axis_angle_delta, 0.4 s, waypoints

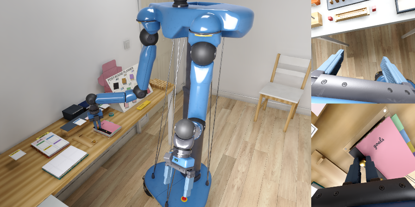R 451 -370 46, 0 0 -100, -99 16 0, 17. L 444 457 245, 39 25 -89, 10 -97 -23, 94. Base. Camera 793 841 919, -49 -70 -51, -81 59 -4

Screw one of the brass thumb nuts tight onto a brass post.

right position: 0.0 -0.1 0.0; rotation: 0.00 0.00 -1.00 7.4; gripper: 0.0
left position: 0.0 0.0 0.0
base: 0.0 0.0 0.0
